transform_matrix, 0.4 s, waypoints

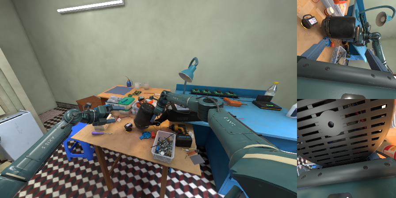R 641 -381 133, 27 32 -91, 74 -68 -2, 75. L 612 -122 258, 24 -90 -37, -41 -44 80, 110. Camera 110 -45 578, 79 -44 -42, -49 -87 0
right matrix: 0.623 0.735 0.267 0.641 0.665 -0.677 0.315 -0.381 0.412 -0.019 -0.911 0.133; gripper: 0.075
left matrix: 0.877 -0.414 0.243 0.612 0.042 -0.437 -0.898 -0.122 0.478 0.799 -0.366 0.258; gripper: 0.110

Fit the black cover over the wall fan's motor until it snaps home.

right matrix: 0.612 0.736 0.290 0.643 0.677 -0.677 0.288 -0.379 0.408 0.020 -0.913 0.128; gripper: 0.065
